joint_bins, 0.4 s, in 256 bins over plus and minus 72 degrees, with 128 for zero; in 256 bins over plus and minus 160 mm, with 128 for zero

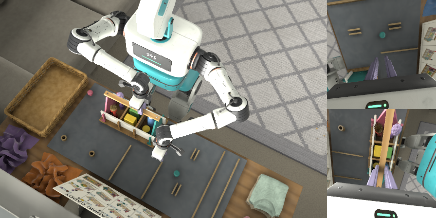R joints 120 3 -100 100 -61 79 -1, 333 55 199, 0 -1 -100, -100 -3 0, 21. L joints 121 45 -125 103 -71 74 -39, 461 239 129, 0 0 -100, 100 3 0, 24. Torso joints 289. Base. Camera 904 443 1583, -40 -20 -89, -49 87 3

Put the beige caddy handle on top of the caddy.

127 128 127 129 127 127 129 71 128 128 128 128 128 128 128 47 128 128 128 128
